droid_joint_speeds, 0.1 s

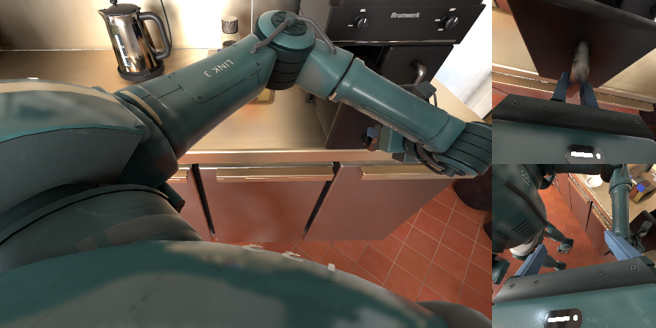R joints 87 48 -43 110 -44 90 -39, 319 -103 373, -24 72 -65, 90 42 13, 110. L joints 92 8 -107 83 -133 103 121, 580 102 106, 58 58 -57, 71 -70 0, 22. Torso joints 386. Camera 85 54 450, 47 45 -76, 69 -72 0

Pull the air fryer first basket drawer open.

[0.00, 0.00, 0.00, -0.01, 0.00, 0.00, 0.00, 0.00, 0.00, -0.01, -0.01, 0.01, -0.03, 0.00, 0.02, 0.44, 0.000]
